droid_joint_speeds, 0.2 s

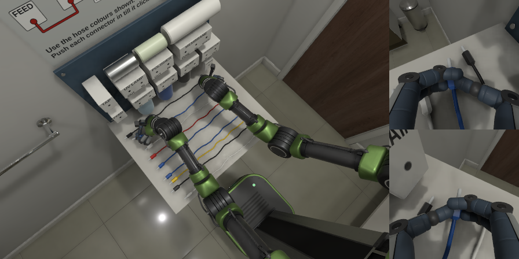R joints -14 34 72 -24 -63 147, 761 -198 46, 23 -66 -71, -86 -48 17, 0, tips 0 -9 127, 12 0 127, -12 15 131. L joints -6 32 75 -19 -59 140, 765 278 39, 25 66 -71, 87 -47 -14, 0, tips 0 9 126, 12 3 127, -12 -14 131. Torso joints 557. Base. Camera 417 254 991, 20 -20 -96, -65 -76 2

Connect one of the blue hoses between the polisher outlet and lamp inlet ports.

[0.09, -0.19, 0.67, 0.57, -0.04, -0.49, 1.00, 0.000, 0.000, 0.000, 0.000, 0.000, 0.000, 0.000, 0.000, 0.000, 0.16, -0.52, 1.04, 0.64, 0.00, -0.40, 1.00, 0.000, -0.012, -0.003, 0.000, 0.000, 0.000, 0.000, 0.005, -0.003, 0.000, 0.000, 0.000, 0.00]
